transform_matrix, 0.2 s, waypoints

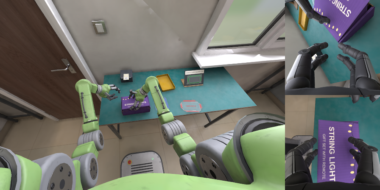R 508 20 110, -3 55 -84, 100 4 -2, 82, tips 19 -49 147, 18 49 147, -18 58 146, -18 -48 147. L 587 138 151, 29 -56 -77, -53 58 -62, 25, tips 18 21 146, 18 -19 146, -18 -20 146, -18 21 146. Base. Camera 103 -8 803, 56 -7 -83, -12 -99 0
right matrix: -0.021 0.999 -0.033 0.508 0.836 0.036 0.548 0.020 0.549 -0.016 -0.836 0.110; gripper: 0.082; thumb: 0.019 -0.049 0.147; index: 0.018 0.049 0.147; middle: -0.018 0.058 0.146; ring: -0.018 -0.048 0.147
left matrix: -0.795 -0.533 0.290 0.587 -0.592 0.576 -0.564 0.138 0.133 -0.620 -0.773 0.151; gripper: 0.025; thumb: 0.018 0.021 0.146; index: 0.018 -0.019 0.146; middle: -0.018 -0.020 0.146; ring: -0.018 0.021 0.146
base: 0.000 0.000 0.000

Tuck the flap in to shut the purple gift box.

right matrix: 0.042 0.991 -0.129 0.504 0.841 0.035 0.540 0.019 0.540 -0.131 -0.831 0.108; index: 0.018 0.050 0.147; middle: -0.018 0.044 0.147; ring: -0.018 -0.047 0.147
left matrix: -0.648 -0.567 0.508 0.614 -0.759 0.429 -0.489 0.144 0.059 -0.703 -0.709 0.147; gripper: 0.022; thumb: 0.018 0.020 0.146; middle: -0.018 -0.019 0.145; ring: -0.018 0.021 0.145
base: 0.000 0.001 0.000
